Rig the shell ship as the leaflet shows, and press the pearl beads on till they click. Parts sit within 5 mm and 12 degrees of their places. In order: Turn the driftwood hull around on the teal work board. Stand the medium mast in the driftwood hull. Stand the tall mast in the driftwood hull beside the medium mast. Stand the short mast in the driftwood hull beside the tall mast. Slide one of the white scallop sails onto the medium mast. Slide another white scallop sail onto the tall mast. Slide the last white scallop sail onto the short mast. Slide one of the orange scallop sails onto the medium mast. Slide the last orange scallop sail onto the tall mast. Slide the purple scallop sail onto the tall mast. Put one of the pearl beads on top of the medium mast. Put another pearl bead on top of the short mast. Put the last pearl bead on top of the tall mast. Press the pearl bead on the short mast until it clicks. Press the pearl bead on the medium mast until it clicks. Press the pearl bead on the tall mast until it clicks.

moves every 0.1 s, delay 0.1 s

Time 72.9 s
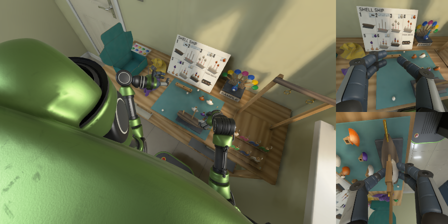C563 R556676324474595518448503415018t500481645i512517646m488516647e557655218 L497636376559546566574500433021t500520645i512481647m488482647e463655278

R500517499t500508498i500492498m500492497
R500509499t500503499i500497499m500497499
Rt500499500i500501500m500501500
Rt500498500i500502500m500502500
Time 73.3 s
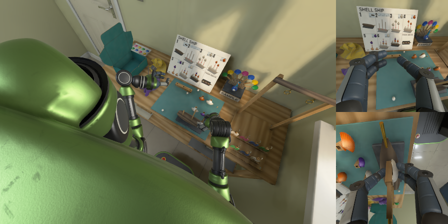C563 R556683324474595519448502415019t500480645i512517647m488516647e557655216 L497636376559546566574500433021t500520645i512481647m488482647e463655278

Rt500497500i500504500m500504500
Rt500496500i500505500m500504500
Rt500494500i500506500m500507500
Rt500497500i500505500
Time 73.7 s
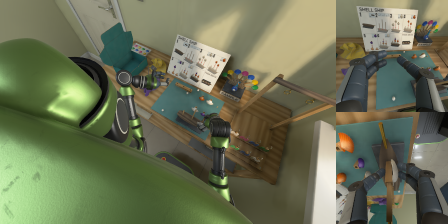C563 R556684324474595519447502415026t500477645i512520647m488520647e557655216 L497636376559546566574500433021t500520645i512481647m488482647e464655278

hold
hold
hold
hold
R500490499
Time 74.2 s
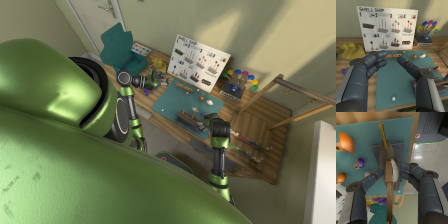C563 R556684324474595519447502415034t500474645i512525647m488525647e557655216 L497636376559546566574500433021t500520645i512481647m488482647e463655278

R500480499
R500468499
R500461499
R500451499
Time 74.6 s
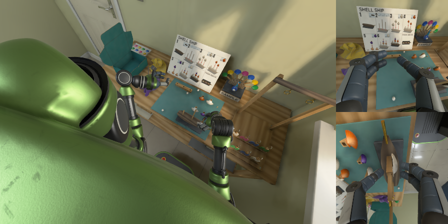C563 R556676324474595519447503415034t500474645i512525647m488525647e557655217 L497636376559546566574500433021t500520645i512481647m488482647e463655278

R499444499
R499442500
R499445502500500500500
R499459507
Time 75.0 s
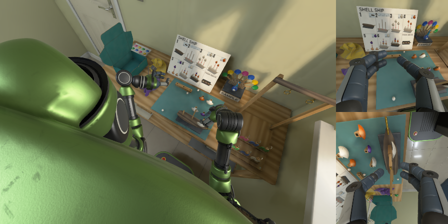C563 R556658324474595519447503415034t500474645i512525647m488525647e557655226 L497636376559546566574500433021t500520645i512481647m488482647e463655278

R498477513
R497503522
R497523529
R496538535501500500500
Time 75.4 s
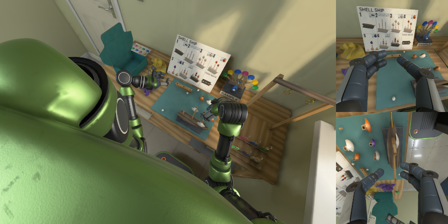C563 R555651329475595519447503415034t500474645i512525647m488525647e558654237 L497636376559546566574500433021t500520645i512481647m488482647e464655278

R496545538
R495548539
R495548539
R495547537
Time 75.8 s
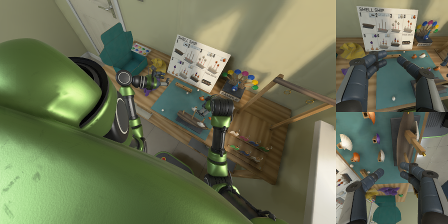C563 R553667343474595519447503415034t500474645i512525647m488525647e557653240 L497636376559546566574500433021t500520645i512481647m488482647e463655278

R496544534
R497535527
R498525519
R499513510
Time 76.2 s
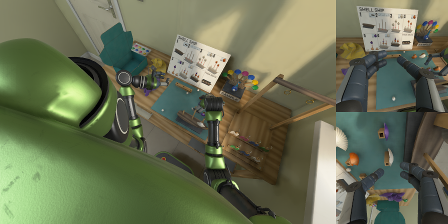C563 R552681354474595519447503415034t500474645i512525647m488525647e557652245 L497636376559546566574500433021t500520645i512481647m488482647e464655278

hold
R500501500
hold
hold
R500508498504499499500
